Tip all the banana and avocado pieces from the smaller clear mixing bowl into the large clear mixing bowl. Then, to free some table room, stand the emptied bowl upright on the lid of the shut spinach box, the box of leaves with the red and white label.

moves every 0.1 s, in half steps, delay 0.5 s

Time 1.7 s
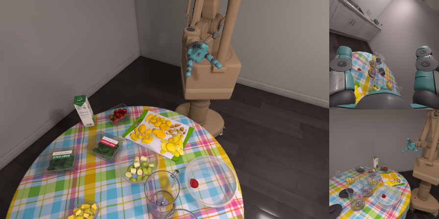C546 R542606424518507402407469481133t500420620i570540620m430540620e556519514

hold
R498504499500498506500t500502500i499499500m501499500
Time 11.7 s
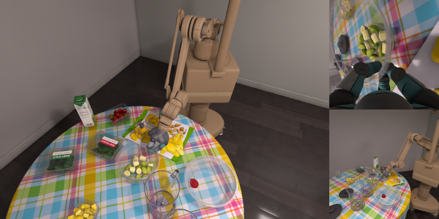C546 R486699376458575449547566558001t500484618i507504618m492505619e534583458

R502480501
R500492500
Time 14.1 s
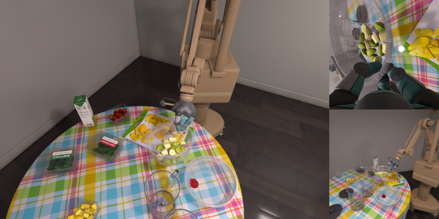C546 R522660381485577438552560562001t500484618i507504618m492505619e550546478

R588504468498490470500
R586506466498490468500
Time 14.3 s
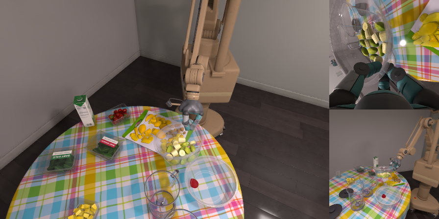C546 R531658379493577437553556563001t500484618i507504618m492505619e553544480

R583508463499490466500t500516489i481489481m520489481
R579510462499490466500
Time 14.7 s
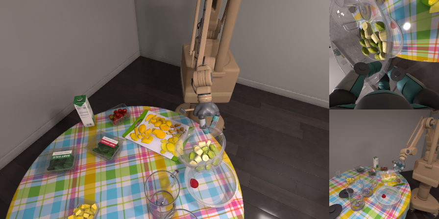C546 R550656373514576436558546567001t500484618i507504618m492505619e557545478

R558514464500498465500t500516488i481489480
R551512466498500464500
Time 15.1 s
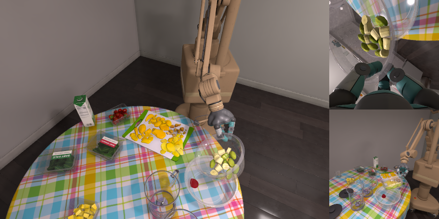C546 R568659365537570438563530572000t500485618i507504618m492505619e559551471

R512506478495506465500
R500502484495508465500
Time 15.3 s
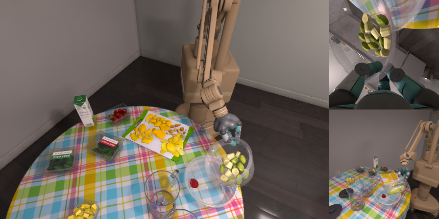C546 R574660362544566439565523573000t500485618i507504618m492504619e560555467

R491498487495510465500i480489479
R482496489495510467500
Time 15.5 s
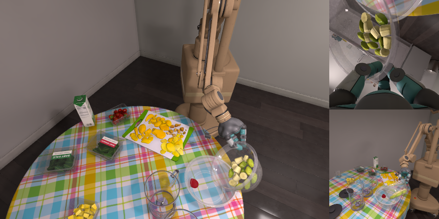C546 R581662357555557439568512572000t500485618i507504618m493504619e560560463

R479492492494510469500
R477488494492510469500
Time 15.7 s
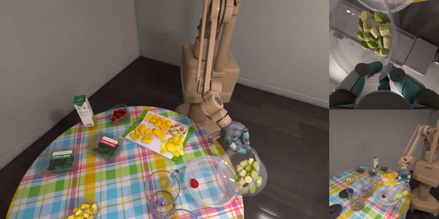C546 R584662354561549438570503572000t500485618i507504618m493504619e560565460

R476484497490510470500
R475484501490510470500t500515489
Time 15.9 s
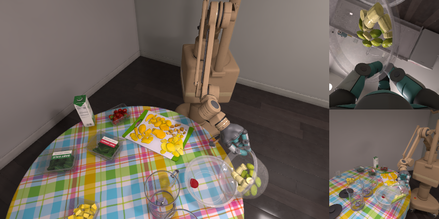C546 R583663352565540436572495569000t500485618i507504618m493504619e559569457

R474484505489508472500
R471486508487506472500i480489479
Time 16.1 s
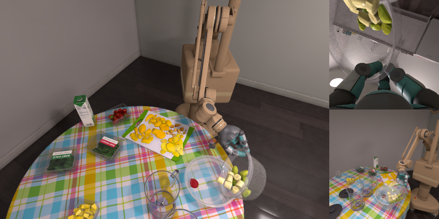C546 R581662351567531432574487566000t500485618i507504618m493504619e557572456

R470488510487508472500i479489479
R472492513487508473500
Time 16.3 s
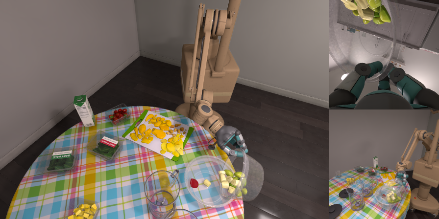C546 R579661350567521429574479564000t500485618i507504618m493504619e555575455

R473494515486506475500
R473496515486506475500m520489480
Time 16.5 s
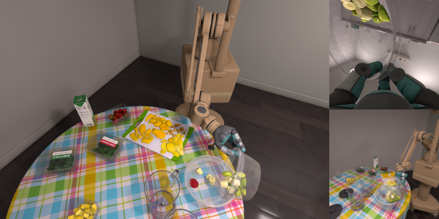C546 R576659351566511426574473562000t500485618i507504618m493504619e553578454

R480500513488506478500
R485500508490506483500
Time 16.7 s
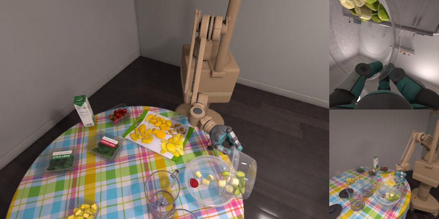C546 R572658352565501424572468561000t500485618i507504618m493504619e551581453

R492500506i479489478
hold
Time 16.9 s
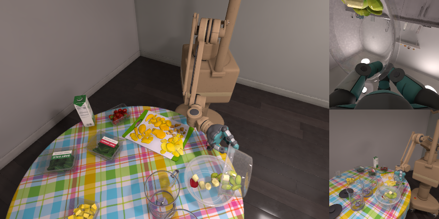C546 R569657353562491422571464561000t500485618i507504618m493504619e550584452

R500498500498500499500m520489479
Ri479489478m520489479
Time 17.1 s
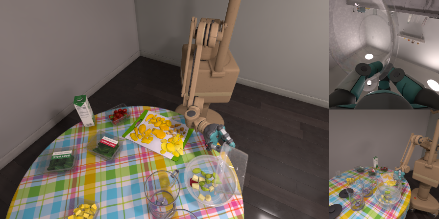C546 R566656355559481422568460561000t500486618i507504618m493504619e548587451

Rt500514489i479489478m520489479
Ri479489478m521489479
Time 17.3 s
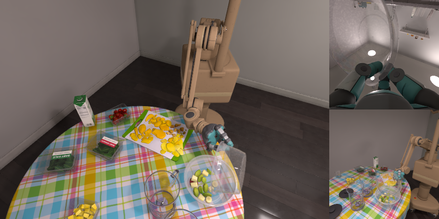C546 R565657355556476421567458561000t500486618i507504618m493504619e548590451

Ri479489478m521489479
Ri479489478m521489479
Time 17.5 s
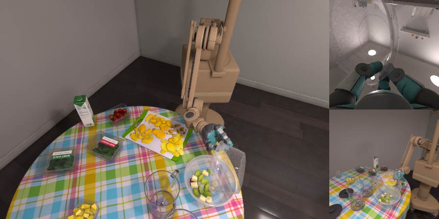C546 R565657356556476421567458561000t500486618i507504618m493504619e548591450

R501498502t500514490i479489478m521489479
Ri479489478m521489479
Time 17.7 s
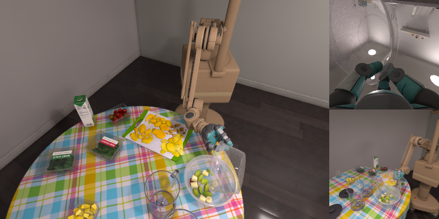C546 R565657355556475421567458561000t500486618i507504618m492504619e548591450

Ri479489478m521489479
Ri479489478m521489479
Ri479489478m521489479
R497496503501500502500i479489478m521489479
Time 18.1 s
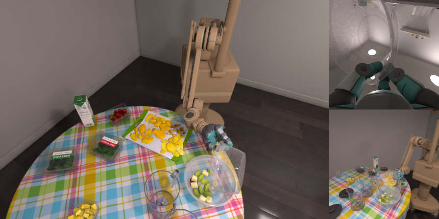C546 R565657355556475421567458561000t500486618i507504618m492504619e548591450

R489490509502502507500i479489478
R479482517503502511500i479489478
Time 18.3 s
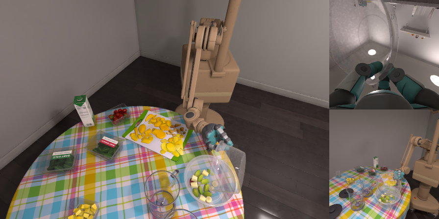C546 R565657356556475421567458561000t500486618i507504618m492504619e548591450

R471478521506502516500i479489478
R466476526507502519500i479489478
R459474528509504521500i479489478
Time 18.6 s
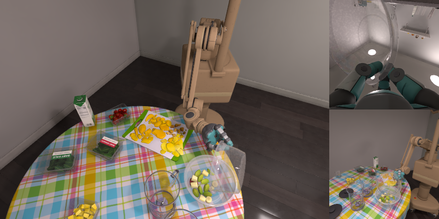C546 R565657356556475421567458561000t500486618i507504618m492504619e548591450

R452476532510504524500i479489478m521489478
R445478534511504526500t500513490i479489478m521489478
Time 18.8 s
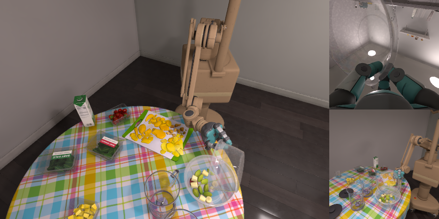C546 R563655357556478420569460560000t500486618i507504618m492504619e547589451

R439480533513506527500i479489478m521489478
R435484534515506527500i479489477m521489478
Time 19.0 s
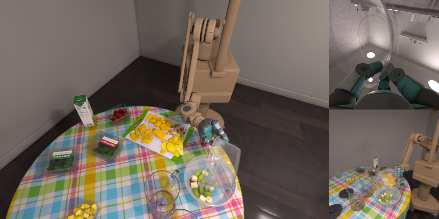C546 R560653359557484419572463558000t500486618i507504618m492504619e545584453

R428490534517506530500i479489477m521489478
R424496533519508530500i478489477m521489478
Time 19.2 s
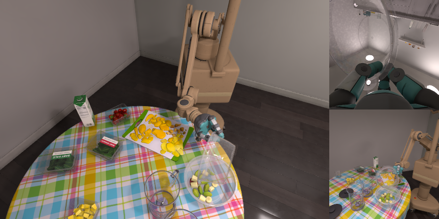C546 R555650363557492418576467556000t500486618i507504618m492504619e543577457

R421504530519508528500i478489477m521489478
R418508527519506528500i478489477m521489478
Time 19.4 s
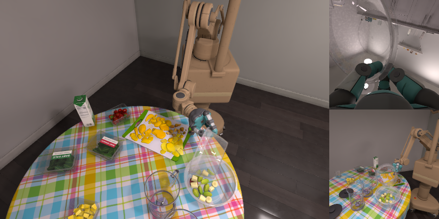C546 R548648366556502417580472553000t500486618i507504618m492504619e540570461

R414512524521506529500i478489477m521489478
R412516525521508529500i478489477m522489478
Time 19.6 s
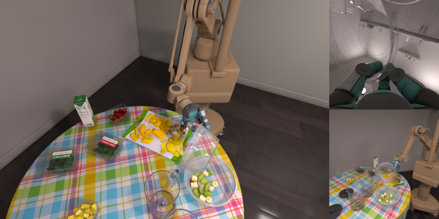C546 R541647370553513416584478550000t500486618i507504618m493504619e538564467

R413522523521508529500i478489477m522489478
R411526523523508529500t500513491i478489477m522489478
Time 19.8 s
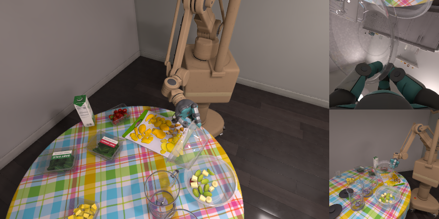C546 R532647374548525416588484546000t500486618i507504618m493504619e536559472

R411528521523508529500i478489477m522489478
R411528521523508529500i478489477m522489478
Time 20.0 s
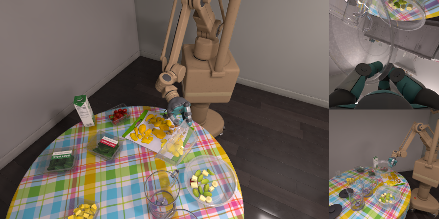C546 R525648376545533417589489544000t500486618i507504618m493504619e534555476

R414532519523508529500t500517490i476488474m523488475
R414534518523508529500i476488473m523488475
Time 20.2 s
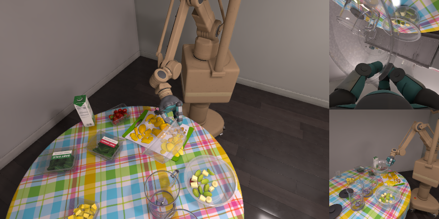C546 R513650380536547420592497540000t500486618i507504618m493504619e532553479

R414534518523508529500i476488473m523488475
R418534519521508529500t500517488i476488473m523488475
